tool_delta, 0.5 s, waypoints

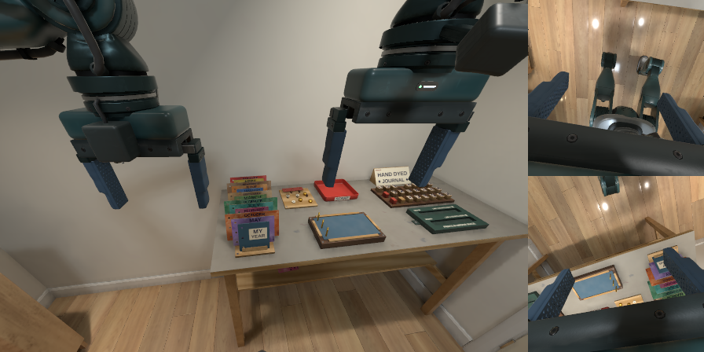R 146 116 201, 0 100 0, -100 0 -1, 110. L -147 153 200, 0 100 0, 100 0 1, 110. Base. Head 0 30. Camera 552, 0 50 86, 100 0 0

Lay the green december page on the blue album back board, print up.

R500500500 L500500500 B548414571
